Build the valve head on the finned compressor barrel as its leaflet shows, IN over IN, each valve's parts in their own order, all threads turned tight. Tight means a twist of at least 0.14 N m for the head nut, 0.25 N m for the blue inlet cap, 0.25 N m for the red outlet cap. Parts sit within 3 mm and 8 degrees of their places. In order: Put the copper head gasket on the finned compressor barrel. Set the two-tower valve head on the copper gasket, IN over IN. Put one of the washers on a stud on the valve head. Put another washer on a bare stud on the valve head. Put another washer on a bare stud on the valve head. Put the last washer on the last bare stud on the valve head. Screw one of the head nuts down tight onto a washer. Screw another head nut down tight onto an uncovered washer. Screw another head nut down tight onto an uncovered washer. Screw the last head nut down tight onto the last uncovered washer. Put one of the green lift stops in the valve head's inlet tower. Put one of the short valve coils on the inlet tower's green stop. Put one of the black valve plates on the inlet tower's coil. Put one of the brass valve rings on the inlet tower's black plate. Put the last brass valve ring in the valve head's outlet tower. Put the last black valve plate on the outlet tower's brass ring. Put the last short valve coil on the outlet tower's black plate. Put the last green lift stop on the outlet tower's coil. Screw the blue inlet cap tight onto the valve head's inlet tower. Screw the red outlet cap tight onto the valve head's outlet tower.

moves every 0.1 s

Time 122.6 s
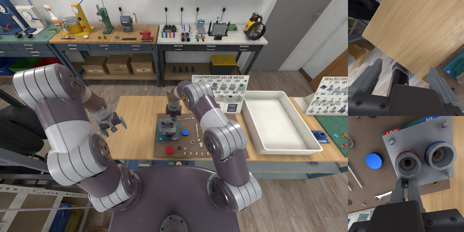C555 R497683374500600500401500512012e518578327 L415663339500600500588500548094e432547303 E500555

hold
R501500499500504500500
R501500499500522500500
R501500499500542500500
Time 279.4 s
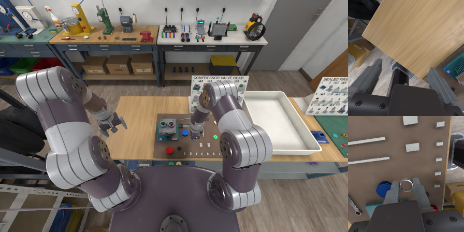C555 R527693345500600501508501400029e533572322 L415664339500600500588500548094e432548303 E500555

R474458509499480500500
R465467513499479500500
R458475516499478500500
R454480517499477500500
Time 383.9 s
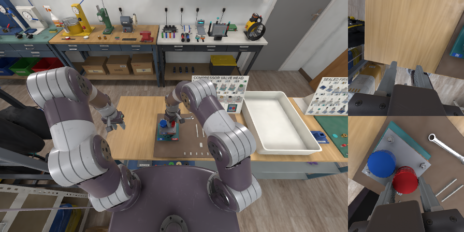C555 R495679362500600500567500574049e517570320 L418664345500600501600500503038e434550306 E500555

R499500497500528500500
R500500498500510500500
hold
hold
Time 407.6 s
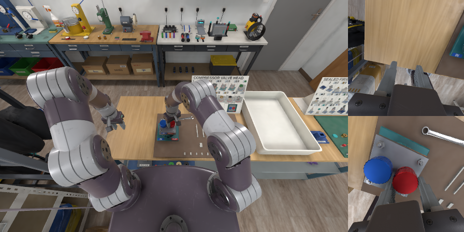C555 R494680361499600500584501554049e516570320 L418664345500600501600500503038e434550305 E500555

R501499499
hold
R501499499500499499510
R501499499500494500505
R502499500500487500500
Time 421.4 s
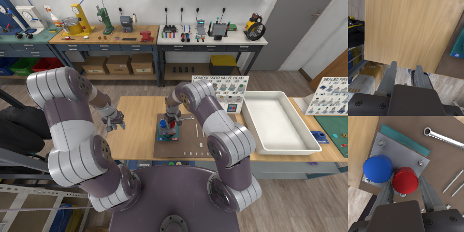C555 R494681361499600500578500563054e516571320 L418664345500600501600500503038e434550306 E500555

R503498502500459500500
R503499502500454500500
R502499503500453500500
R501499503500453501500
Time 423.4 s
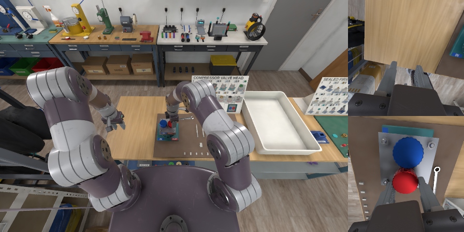C555 R495680364499600500484500599049e517572321 L418664345500600501600500503038e434550306 E500555

R500500495500547499500
R500500495499546499500
R499500496500547500500
R498500496500547500500
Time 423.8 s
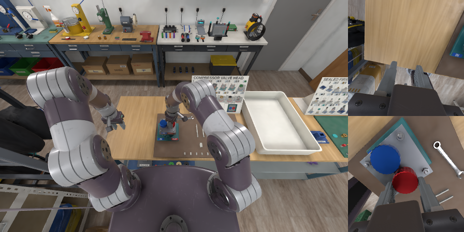C555 R495680362500600500555500584049e516571321 L418664345500600501600500503038e434550306 E500555

R498500497500543500500
R499500498500526500500
R500500499500509500500
hold
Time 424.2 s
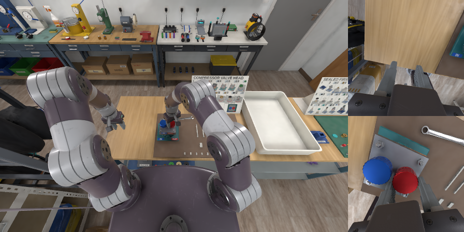C555 R494681361500600500584500554049e516571320 L418664345500600501600500503038e434550306 E500555

hold
R501500499500494500510
R502500500500485500505
R502499501500471501500
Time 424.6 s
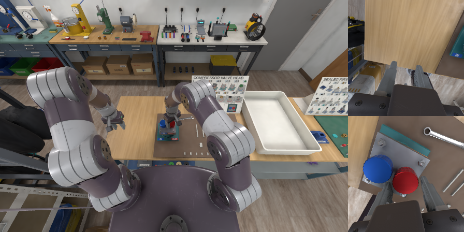C555 R494681361500600500578500563054e516571320 L418664345500600501600500503038e434550306 E500555

R503498502500458501500
R503499502500452500500
R502499502500451500500
R502499503500451501500
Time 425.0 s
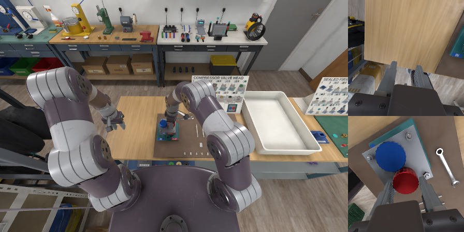C555 R495681363500600499520501598054e516571321 L418664345500600501600500503038e434550306 E500555

R501499503500451501500
R500500503501451500500
R500500503501454500500
R500499501500472500500
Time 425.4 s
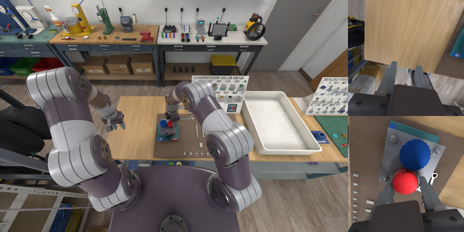C555 R495681364500600500449500586054e516573322 L418664345500600501600500503038e434550305 E500555

R501498500500491500500
R501499499
hold
hold
hold
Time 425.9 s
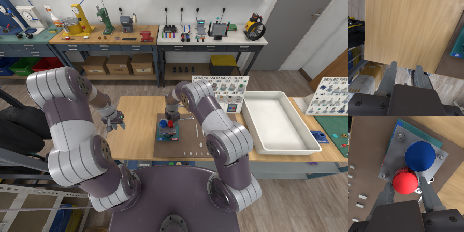C555 R495681365500600499442501582054e516573322 L418664345500600501600500503038e434550306 E500555

R501499499500506501487
R502499498500514501500
R502499497501526500500
R502499496500536499500
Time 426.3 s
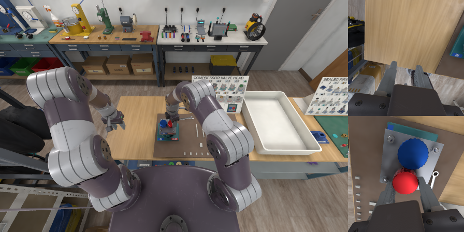C555 R495681364500600500469500595049e517572322 L418664345500600501600500503038e434550305 E500555

R502499496500540500491
R501499496500541500500
R501499496500542500500
R500499496500540500500
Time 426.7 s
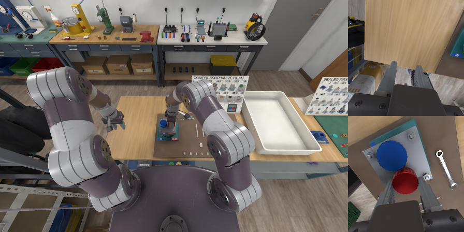C555 R495681363499600500531500595049e517571321 L418664345500600501600500503038e434550306 E500555

R500499496500532500500
R500499497500524499500
R500499497500520499500
R500499498500518500500
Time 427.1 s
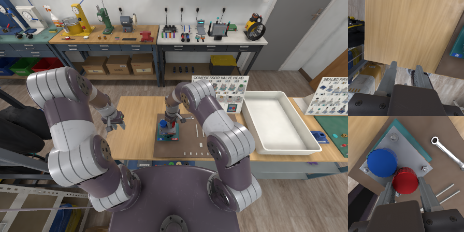C555 R495681362500600500561500579049e516571320 L418664345500600501600500503038e434550305 E500555

R501499498500512500500
hold
hold
hold
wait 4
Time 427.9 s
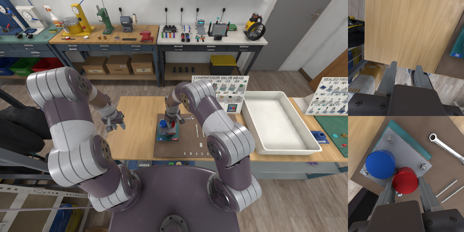C555 R495681362500600500566500575049e516571320 L418664345500600501600500503038e434550305 E500555

R501499498500502501510
R501499498500502501505
hold
hold
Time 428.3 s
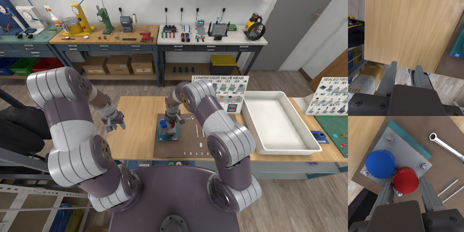C555 R495681361499600500567500574054e516571320 L418664345500600501600500503038e434550306 E500555

R501498499500500500500
R501496499
R501491499
R501486499
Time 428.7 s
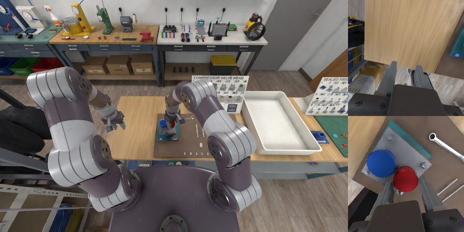C555 R495679361500600500567500574054e517570320 L418664345500600501600500503038e434550305 E500555

R501487499
R501493499
hold
hold
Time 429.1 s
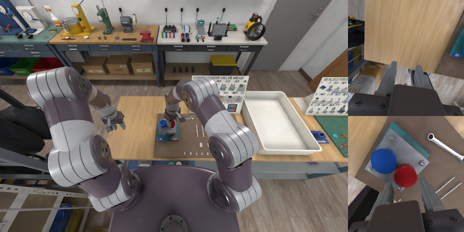C555 R495676362500600500567500574054e517568319 L418664345500600501600500503038e434550306 E500555

hold
hold
R508490493500502500500
R516481486500505500500
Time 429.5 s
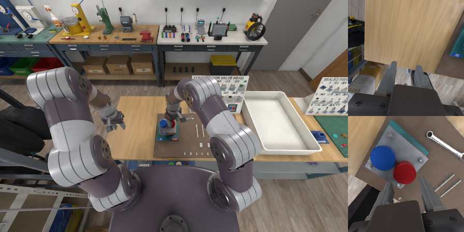C555 R497673360500600500569500573054e518566317 L418664344501600500600499503038e434550305 E500555

R526477477500509500500
R533477471500513500500
R536478468500514500500
R536480468499514499500
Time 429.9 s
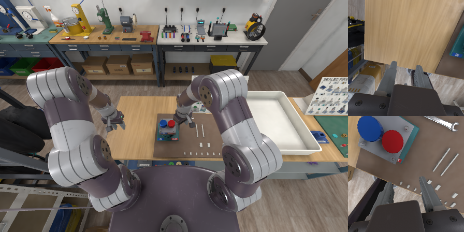C555 R510663348499600501581500559054e527553308 L418664345501600501600499503038e434550306 E500555

R530484473499510499500
R523489480499506499500
R513494489
hold
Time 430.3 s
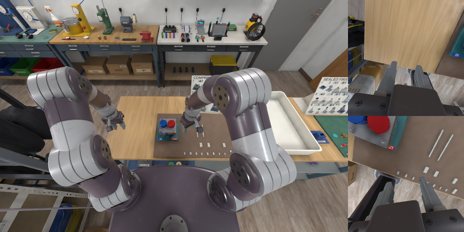C555 R518660341500600500585500552054e532547300 L418664345500600501600500503038e434550306 E500555

R501499498
R501499499500500500500
hold
hold
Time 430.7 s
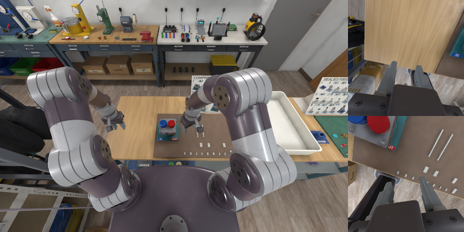C555 R518659341500600500585500552054e533547300 L418664345500600501600500503038e434550306 E500555

hold
hold
hold
hold
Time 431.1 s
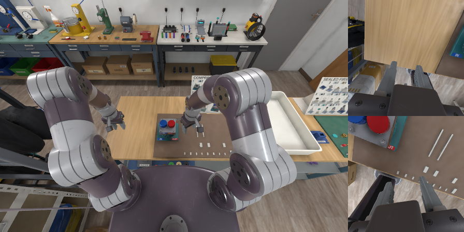C555 R518659341500600500585500552054e533547300 L418664345500600501600500503038e434550306 E500555

hold
hold
hold
hold
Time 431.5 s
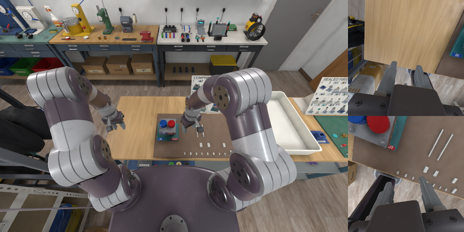C555 R518659341500600500585500552054e533547300 L418664345500600501600500503038e434550306 E500555

done
